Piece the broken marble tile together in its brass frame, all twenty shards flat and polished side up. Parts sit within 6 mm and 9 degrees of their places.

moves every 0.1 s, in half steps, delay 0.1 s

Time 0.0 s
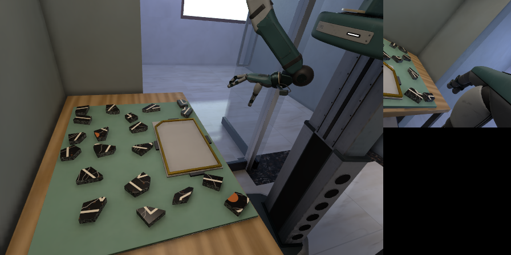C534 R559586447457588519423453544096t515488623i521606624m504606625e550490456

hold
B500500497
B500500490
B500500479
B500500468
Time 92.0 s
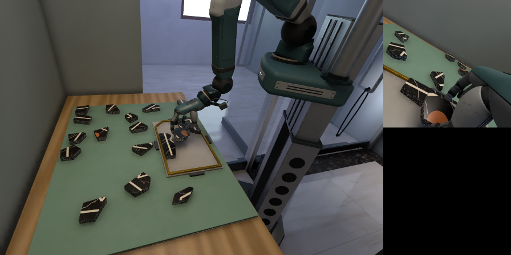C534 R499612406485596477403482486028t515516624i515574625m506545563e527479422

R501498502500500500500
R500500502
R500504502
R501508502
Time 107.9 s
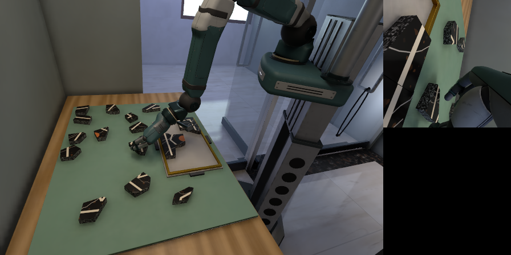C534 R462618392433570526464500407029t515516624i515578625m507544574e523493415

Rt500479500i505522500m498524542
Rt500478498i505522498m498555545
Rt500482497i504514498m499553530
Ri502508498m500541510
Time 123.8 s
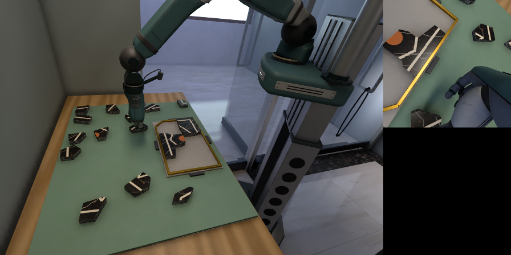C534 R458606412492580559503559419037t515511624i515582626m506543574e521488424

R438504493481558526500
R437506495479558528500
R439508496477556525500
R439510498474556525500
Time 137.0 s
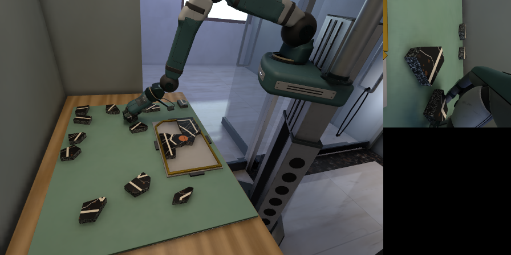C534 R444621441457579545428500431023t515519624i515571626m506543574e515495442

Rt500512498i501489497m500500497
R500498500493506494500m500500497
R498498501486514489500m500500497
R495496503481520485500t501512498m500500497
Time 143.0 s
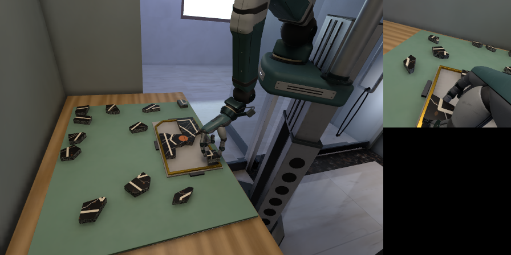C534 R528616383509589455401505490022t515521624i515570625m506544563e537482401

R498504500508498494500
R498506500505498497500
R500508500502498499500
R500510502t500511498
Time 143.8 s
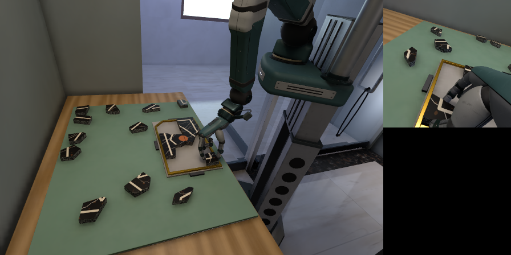C534 R527619382513591460401509488022t516521624i515570625m506545563e537483401

Rt501499500i500501500
R502500500t501497500i500503500
Rt501495500i500504500
hold
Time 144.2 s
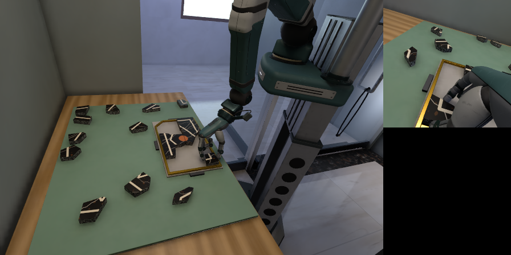C534 R527619382513591460401509488025t516519624i515572626m506545563e537483400

Rt500499500i500503500m500499504
Rm500498507
Rt499501500m500499508
Rm500499507
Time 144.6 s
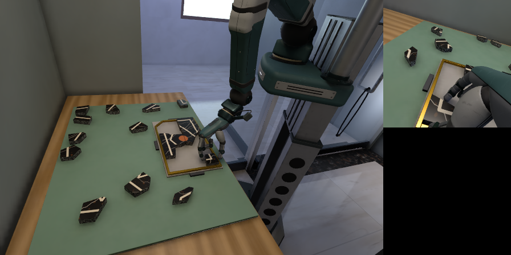C534 R527619382513591460401509488029t516516624i515576626m506544566e537483400

Rm500500505
hold
hold
R497476503500502500500m500500501
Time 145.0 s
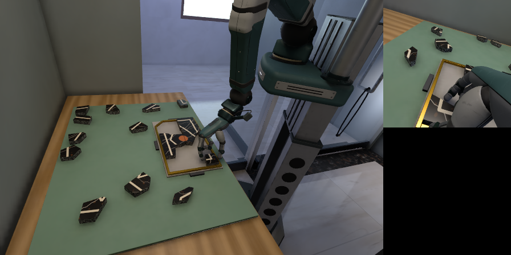C534 R527619382513591460401509488028t515517624i515576626m506543573e537483400

R490454508498504500500t500495500i500506500
R473442526498512501500t500494500i500507500
R454442545498520501500
R443446556498524501500
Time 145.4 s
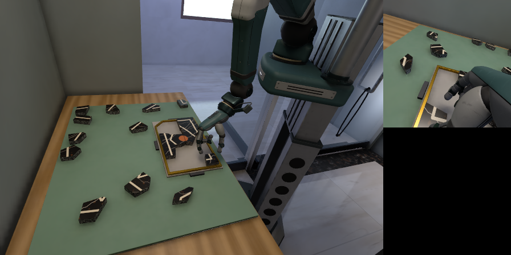C534 R525611385511590458401509493033t515514624i515581626m506543574e538475405

R438450561497524503500
R437452567499526504500
R438454570498526501500
R438456572497526503500
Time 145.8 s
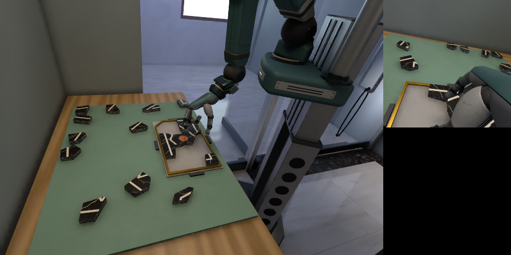C534 R512600397502590456401507511037t515511624i515583626m506543574e539464420

R437458573499526504500
R439460576499526504500
R441460576499526504500
R442462579499524504500
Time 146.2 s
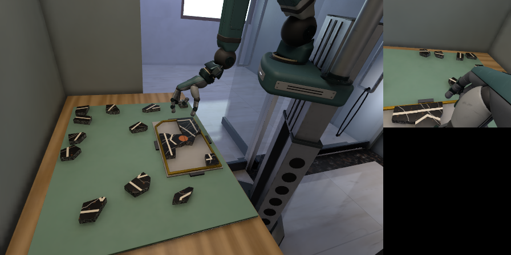C534 R497590414490589455405505532037t515511624i515583626m506543574e542455436

R444464581500524502500
R444466581500524502500
R445466584499522504500
R447468586501522504500
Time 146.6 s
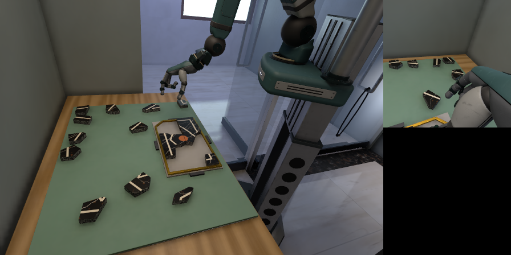C534 R486583428481588456411504546037t515511624i515583626m506543574e545452443

R449468586499522504500
R451472587499522504500
R452474589501520504500
R454476590501520504500
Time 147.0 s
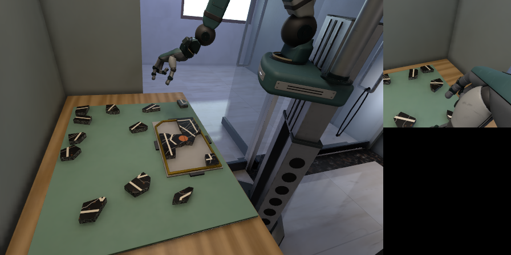C534 R474576446472587459420503560037t515511624i515583626m506543574e547450451

R458482589499518504500
R465494576501516504500
R473504559501512502500
R488506534
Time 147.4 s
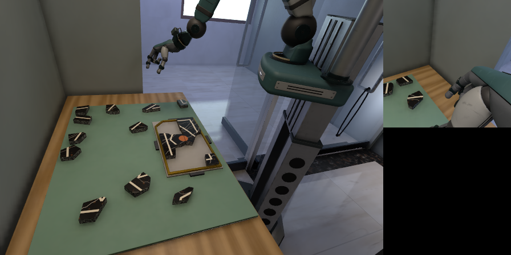C534 R464573465464586463429500571037t515511624i515583626m506543574e546452459

R497502514
hold
hold
hold
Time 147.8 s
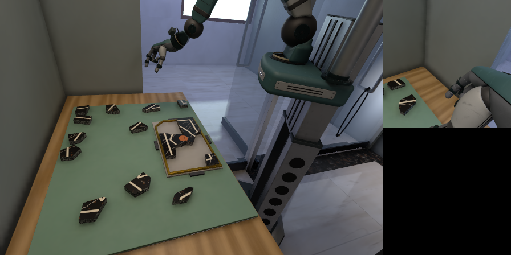C534 R463573468463586464430500572037t515511624i515583626m506543574e545452459

R500506500e502506500
R500516500e502518500
R500528500e502530500
R500538500e500538500
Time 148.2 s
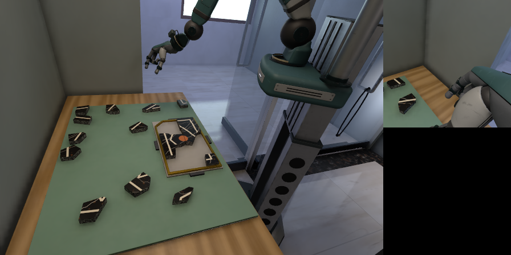C534 R463576468463586464430500572037t515511624i515583626m506543574e545454459

R500548500e494546501
R500552500e491548502
R500546500e496544501
R500540500e500540500
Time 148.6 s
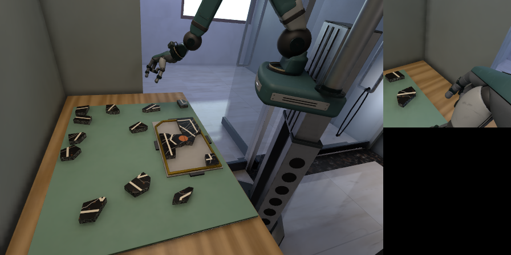C534 R463587468464586464430500572037t515511624i515583626m506543574e544466460

R502540500e500540500
R500538500e502540500
R500540500e502540500
R500540500e500542500
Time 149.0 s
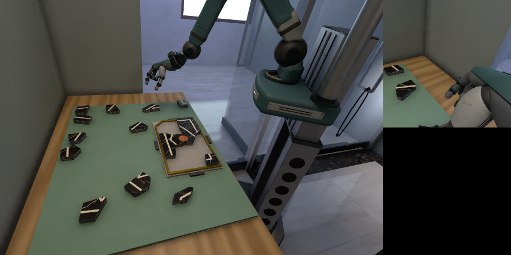C534 R463595468463586464430500572037t515511624i515583626m506543574e544472460

R500542500e500542500
R500540500e500542500
R500540500e500540500
R500538500e500540500
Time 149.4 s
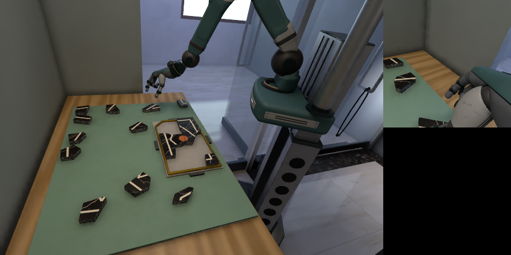C534 R463605468463586464430500572037t515511624i515583626m506543574e544483460

R500538500e500540500
R500538500e502538500
R500540500e500540500
R500538500e502538500
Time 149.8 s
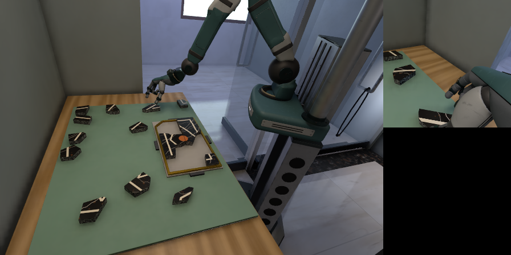C534 R463612468463586464430500572037t515511624i515583626m506543574e544490460

R500528500e509534498
R500516500e511522498
hold
hold
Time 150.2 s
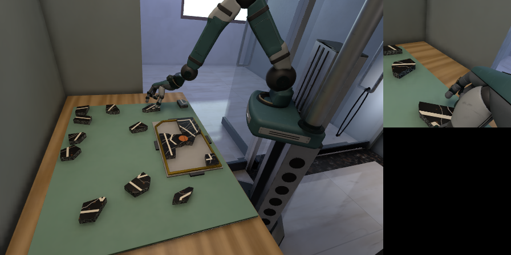C534 R463617468463586464430500572037t515511624i515583626m506543574e546497459

hold
hold
hold
R502508500
R501516502500502502500t500507500i500496500
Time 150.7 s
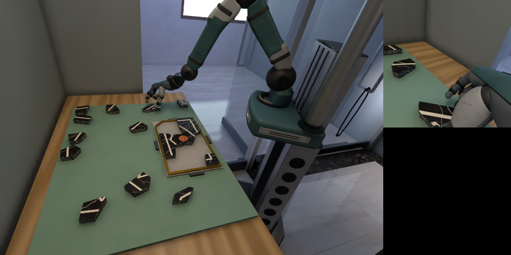C534 R463617468463586464430500572037t515511624i515583626m506543574e545497459

R501518502
R500516500i500496500
R500510500t500504500i500495500
R500504500t500503500i500495500
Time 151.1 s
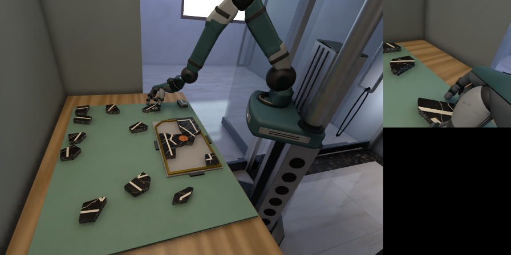C534 R463621468462586464431500572030t515517624i515580626m506543574e543499460

Rt500503500i500494500
Rt500504500i500494500
Rt500501500i500497500
Rt500503499i500495499
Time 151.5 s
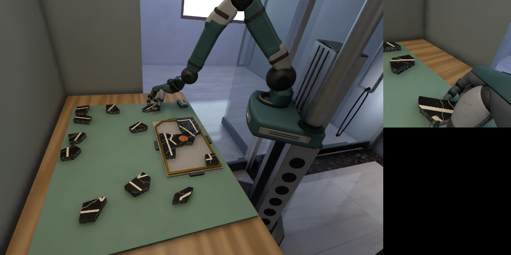C534 R463621468462586464431500572025t515519625i515574626m506543574e543499460

Rt501507498i501492498m500500497
Rt501510498i501490498
R500500500500500498500t501511498i501490498m500500497
R498498500505494495500m500500497
R498498500511488490500m500500497
R496498499513482487500m500500497
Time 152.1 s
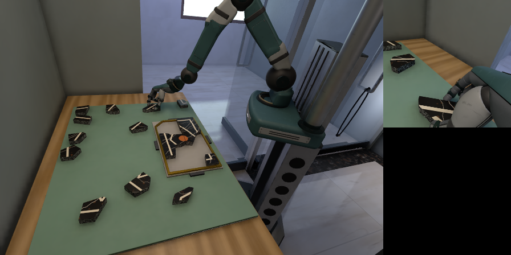C534 R463621468465587465429500571023t515520624i515573625m506543571e543499460

R497498497518478486500i501490498m500500497
R497498497518476484500m500500497
R497498497518476486500m500500497
R497498497519474488500
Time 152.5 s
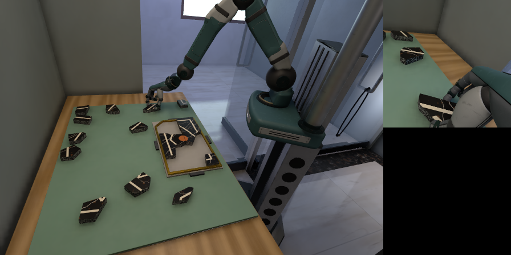C534 R463621468481594473418500558023t516520624i515572625m506543566e544498459

R497498497519474490500m500501497
R497498497516478492500
R499494498512482493500
R500472498507490496500
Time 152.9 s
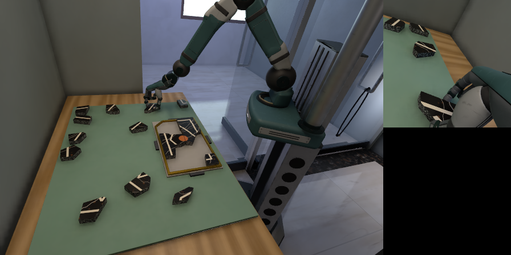C534 R462621468492598483409500542023t516520624i515572625m506544563e544498459

R501448496505494497500
R508440483508482492500
R516446469516468483500
R520462458522454476500
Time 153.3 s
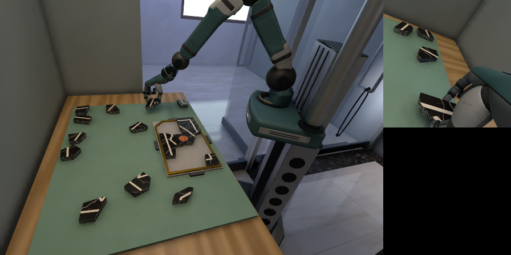C534 R463612466497599487406501534023t516520624i515572625m506544563e550494457

R526476451523446473500
R529486447523442473500
R531490446521440474500
R531494446521440474500
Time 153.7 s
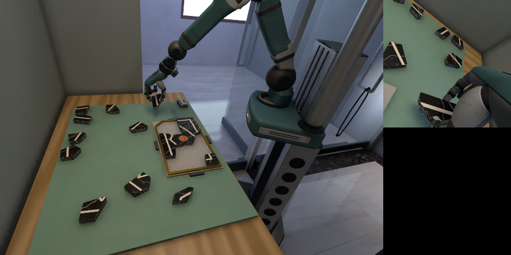C534 R470607457516598506401517498023t516520624i515572625m506544563e554490453

R531494448518438476500
R533496448516438475500
R534496451516438477500
R536500451514438477500t499511498m500501500
